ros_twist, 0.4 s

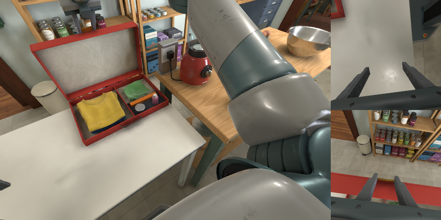R 902 -139 358, 61 1 -79, 1 -100 0, 50. L 425 295 142, 0 0 -100, -100 -1 0, 100. Base. Camera 121 -42 624, 54 -36 -76, -55 -83 0

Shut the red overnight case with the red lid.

right_twist: {linear: {x: -0.095, y: -0.002, z: 0.001}, angular: {x: -0.02, y: -0.07, z: -0.01}}
right_gripper: {position: 0.040}
left_twist: {linear: {x: 0.000, y: 0.000, z: 0.000}, angular: {x: 0.00, y: 0.00, z: 0.00}}
left_gripper: {position: 0.100}
cmd_vel: {linear: {x: 0.000, y: 0.000}, angular: {z: 0.000}}
